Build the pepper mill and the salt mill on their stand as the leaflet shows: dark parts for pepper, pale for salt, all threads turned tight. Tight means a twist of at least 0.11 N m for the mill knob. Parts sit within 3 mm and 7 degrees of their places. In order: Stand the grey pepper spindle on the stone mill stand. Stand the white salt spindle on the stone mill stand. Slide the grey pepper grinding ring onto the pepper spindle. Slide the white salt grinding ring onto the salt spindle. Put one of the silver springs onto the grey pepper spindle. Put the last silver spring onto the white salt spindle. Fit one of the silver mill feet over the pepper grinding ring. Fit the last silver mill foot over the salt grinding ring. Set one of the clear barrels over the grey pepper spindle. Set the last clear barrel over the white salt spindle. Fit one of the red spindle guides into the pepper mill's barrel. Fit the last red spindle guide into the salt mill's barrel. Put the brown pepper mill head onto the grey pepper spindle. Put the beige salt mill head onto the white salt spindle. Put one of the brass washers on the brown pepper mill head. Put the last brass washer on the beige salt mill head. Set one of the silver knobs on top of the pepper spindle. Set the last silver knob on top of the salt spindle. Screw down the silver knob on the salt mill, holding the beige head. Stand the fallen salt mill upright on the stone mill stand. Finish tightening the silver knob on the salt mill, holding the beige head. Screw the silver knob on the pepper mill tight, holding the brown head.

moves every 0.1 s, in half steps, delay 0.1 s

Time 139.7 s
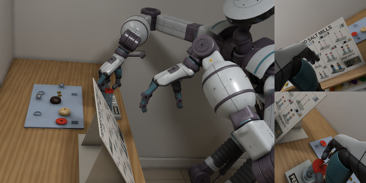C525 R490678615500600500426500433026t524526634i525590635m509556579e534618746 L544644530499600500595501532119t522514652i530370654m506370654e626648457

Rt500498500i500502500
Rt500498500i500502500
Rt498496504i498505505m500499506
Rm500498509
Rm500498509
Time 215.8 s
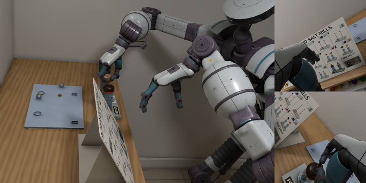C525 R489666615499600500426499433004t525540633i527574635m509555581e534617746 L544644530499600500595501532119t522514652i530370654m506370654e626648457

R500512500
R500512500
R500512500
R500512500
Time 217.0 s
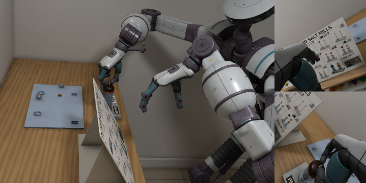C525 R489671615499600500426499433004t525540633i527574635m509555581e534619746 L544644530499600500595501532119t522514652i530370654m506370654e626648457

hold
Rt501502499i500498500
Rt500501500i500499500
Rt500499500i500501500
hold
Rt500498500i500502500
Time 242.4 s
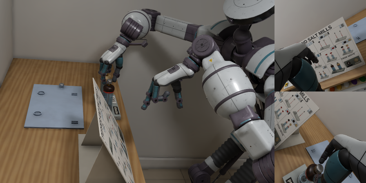C525 R490664614500600500425500433021t521529653i523585655m509555585e533619745 L544644530499600500595501532083t522514652i522374654m508446593e626648457

R486446515m500500503
R465444538
R442466562500504500500m499500503
R428500576499508497500e533498537
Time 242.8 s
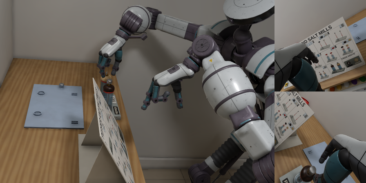C525 R487655617499600500425500433021t521530653i523586655m509555590e534617747 L544644530499600500595501532083t522514652i522374654m508446593e626648457

R424530580501510498500m500500502e532506534
R422542579500512500500e532512534
R426548577499514502500e529516528
R426548577499516502500e526516524
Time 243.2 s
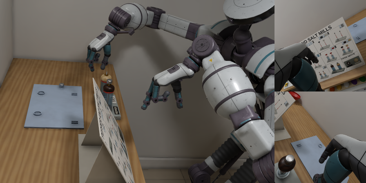C525 R472658633501600500421501438021t521530653i523586655m509555592e541617753 L544644530499600500595501532083t522514652i522374654m508446593e626648457

R426548575500518500500e520512519
R426552577502518501500e515512514
R426552577501518503500e512512511
R426550577501516503500e512512511
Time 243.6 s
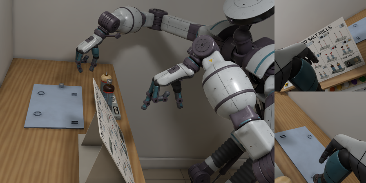C525 R457668648501600500415501448021t521530653i523586655m509555592e545620757 L544644530499600500595501532083t522514652i522374654m508446593e626648457

R427548578499516502500e508512506
R427548578500516500500e502512501
R426548577502516501500e497512496
R426550575501514503500e496510496
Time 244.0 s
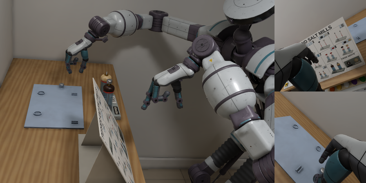C525 R442678664501600500409500458021t521530653i523586655m509555592e546623758 L544644530499600500595501532083t522514652i522374654m508446593e626648457

R436544564501510503500
R452532550501508503500
R470516528
R487508512
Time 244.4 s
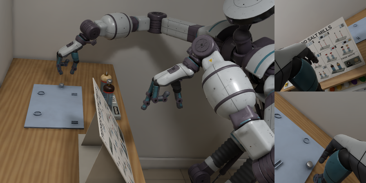C525 R430687677500600500406500465021t521530653i523586655m509555592e545625757 L543644530499600500595501532083t522514652i522374654m508446593e626648457

R497502501500500500500
hold
hold
R496508480
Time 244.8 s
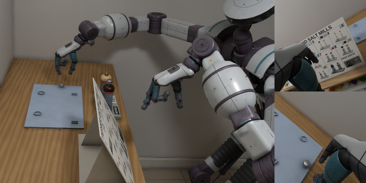C525 R428688679500600500406500466021t521530653i523586655m509555592e545625757 L544644530499600500595501532083t522514652i522374654m508446593e626648457

R494518463
R491532451
R489538454
R494542468
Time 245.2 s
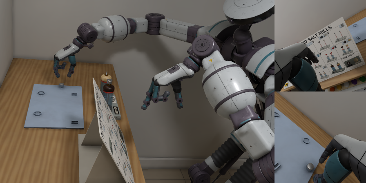C525 R427691673500600500406500466021t521530653i523586655m509555592e541627754 L544644530499600500595501532083t522514652i522374654m508446593e626648457

R498540486
R499534497
R500528500
R500518500
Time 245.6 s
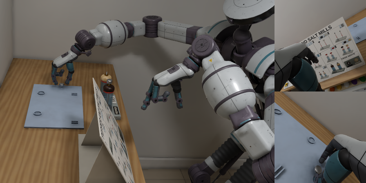C525 R426699669500600500406500466021t521530653i523586655m509555592e539630751 L543644530499600500595501532083t522514652i522374654m508446593e626648457

R500508500
hold
hold
Rt500501500i500499500 L483504521494504504500t500498501i500502501e482480500
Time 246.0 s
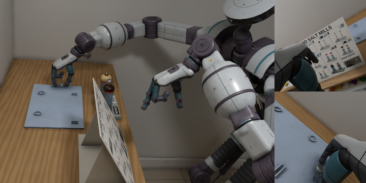C525 R426701669500600500406500466021t521530653i523586655m509555592e539631751 L544644530499600500595501532083t522514652i522374654m508446593e626648457

R500496500t500504500i500496500 L463508542488510505500t500495501i500506500e458460503
R499486502t500508500i500492500 L446510567479516510500t500492501i500509500e430442510
R502470501t500510500i501490500e502484505 L439514581474520512500t500490501i500510500e410452524
R515442492t500504500i500496500m500499501e508474511 L441514591472524515500t500489501i499509500e397476540
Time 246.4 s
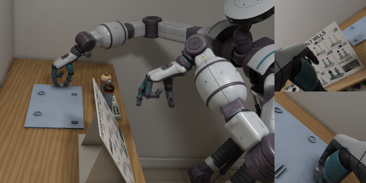C525 R426700669500600500406500466013t521535653i523581655m509555592e539630751 L536646539495599490597508524074t522508653i522383655m508446593e619641457

R533420483500498500500t500502499i500497499m500499500 L450514591471524517500t500492499i499510500e397496549
R551420474500488500500t500499500i500499500 L460516588470524516500t500495499i500510500e405504551
R557432471500476500500t500502500i500497500 L467514584470524516500t500494499i500504500e413502553
R556450474500466500500t500502501 L469514583470526516500t500491500i500505500e422498553
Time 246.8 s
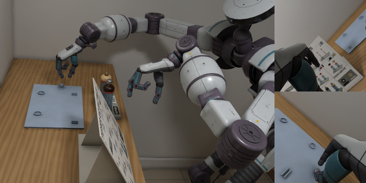C525 R433685665500600500408500461007t521538653i524577654m509554592e541625754 L525649556482594472598520505057t522497653i521395655m508446593e598638467

R551464474501460498500t500503500i500497500m500500501 L472516582470524516500t500489500e427496548
R546470476499458497500t500499500i500501500 L474516579470524514500t500499500i500504500m500500499e432494551
R543474477499458497500t500503499i500497499m500500499 L477514576472524515500t500496500i501508500m500500497e438492552
R542478479498458499500t500501500i500500501m500501500 L480516575472524515500t500499500i500501500m500499500e444490550
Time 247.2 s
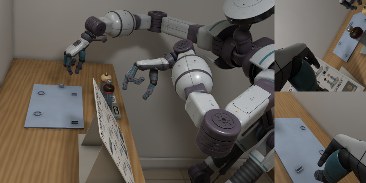C525 R443677660499600501421500438004t522540653i524575655m509554593e545623757 L519651571467584457594529484046t522489653i521399655m508446593e582637478

R542478479498456499500t500500501i500501500 L484516577470524516500t500499500m500500501e442486553
R539478480499456497500t500503499i500497499m500500499 L485514575470524514500t500498500i500496500e446486553
R539482481499458497500t500500501i500499500m499500500 L486516576470524514500i500498500e449484553
R537482480501458498500t500501500 L485516573472526515500e456484552
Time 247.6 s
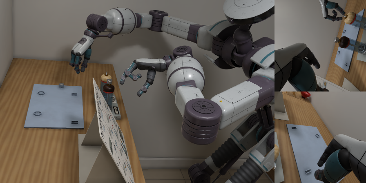C525 R451673657499600500440500420003t522541653i524574654m509555593e546622758 L515653584453571448588533465044t522488653i521400655m508446593e570635489

R539482481501458498500t500503499i500498499m500500499 L487518574470526514500e456480552
R539482480499458497500t500501500i500501500m500500501 L488516572470524514500e459492551
R539482481499458497500i500501500 L490516573470524514500e461500554
R537482480499456497500m500500501 L491518576470524514500e462496557
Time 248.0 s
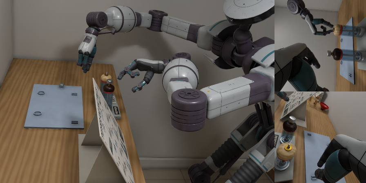C525 R459669652499600500468500405000t522544653i524572654m508554592e545622757 L512656601435552444575531442043t522486653i522399655m508446593e561631500

R538480479500456500500 L488516577470524514500e462482557
R540480478500458500500 L488516577472524515500e464474558
R543482477501458498500 L487518579473526513500e469478558
R545478478499458497500 L488518581470526514500e468474560
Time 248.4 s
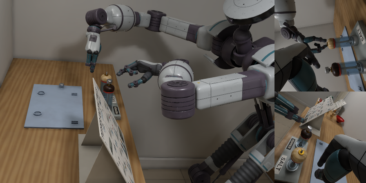C525 R467665648499600500498500400001t522543653i524573655m508554593e542622755 L509659617422533447561525425043t522486653i522399655m508446593e553629512

R546476476499458497500 L485520582470524514500e468476567
R542478479501464498500 L485526587470524514500e469476570
R538480479501470498500 L485532589471524512500e472480569
R534484481501476498500 L487542583474524512500e477488569
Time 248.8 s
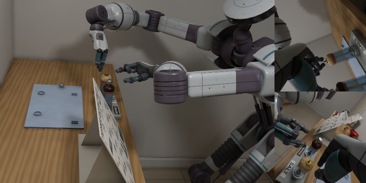C525 R476661644499600500524500403001t522543653i524573655m508554593e539621752 L505662634411514456546513412043t522486653i522399655m508446593e547624525

R528486485501482498500 L487548574477520511500
R518490491500490500500 L490550551482516509500e492528534
L494548530487512504500e503554508
L499532511493508501500
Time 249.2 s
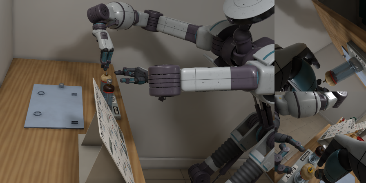C525 R481658641499600500535500406001t522543653i524573655m508554593e537621750 L503670647406502465535503406043t522486653i522399655m508446593e543625538

L499512502497504501500
hold
hold
hold
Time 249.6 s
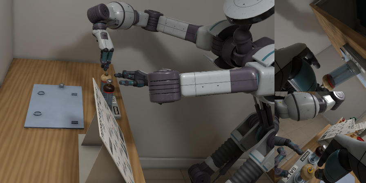C525 R481658641500600500535500406001t522543653i524573655m508554593e537621750 L503673649405500468532500405043t522486653i522399655m508446593e543630537

R481510511500504500500t500496500i499504500
R460518522500508500500t500493500i499508500
R435530536500516500500t500490500i499510500
R421536545500522500500t500490500i499510500
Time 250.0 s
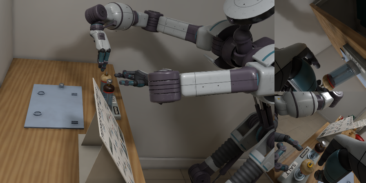C525 R476661644500600500531500405008t521538653i523578654m508555593e537622750 L503673649405500468532500405043t522486653i522399655m508446593e543630537

R414542551500528500500
R412542550500532500500
R410540549499534502500e500504500
R410540549501534503500
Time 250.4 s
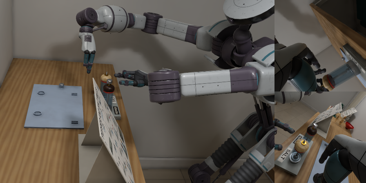C525 R461668653501600500515500401020t521530653i523586655m508554593e537625750 L503673649405500468532500405043t522486653i522399655m508446593e543630537

R411542552501534503500
R412542550501534503500
R410542549499534502500
R410540549501532503500e485508481
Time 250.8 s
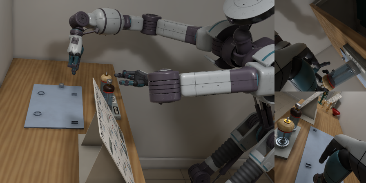C525 R441677664501600500489500401020t521530653i523586655m508554593e536626748 L503673649405500468532500405043t522486653i522399655m508446593e543630537

R412542550501530503500e479508476
R417538545501526503500e478506473
R432534537501520503500
R449522526501512503500 L500500500
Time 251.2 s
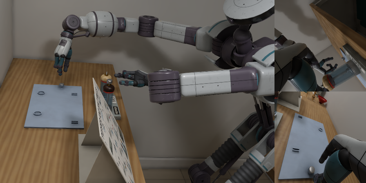C525 R424685674501600500470500405020t521530653i523586655m508554593e532628743 L503674649405500468532500405043t522486653i522399655m508446593e543630537

R473510513501506503500
R491502504
hold
hold
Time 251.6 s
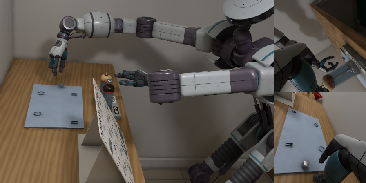C525 R419688676500600500466500406020t521530653i523586655m508554593e530629740 L503674649405500468532500405043t522486653i522399655m508446593e543630537

hold
R512512486
R523522471
R531534462
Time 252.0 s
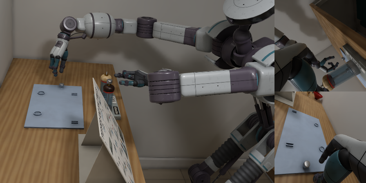C525 R421689675500600500466500406020t521530653i523586655m508554593e530630741 L503674649405500468532500405043t522486653i522399655m508446593e543630537

R529538465
R522542475
R510542489
R502536496
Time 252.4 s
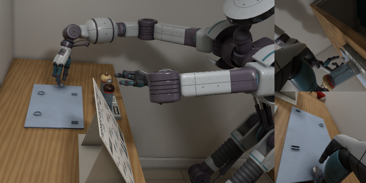C525 R426696669500600500466500406020t521530653i523586655m508554593e532633743 L503673649405500468532500405043t522486653i522399655m508446593e543630537

R500532500e497506496
R500516500
R500504500
hold
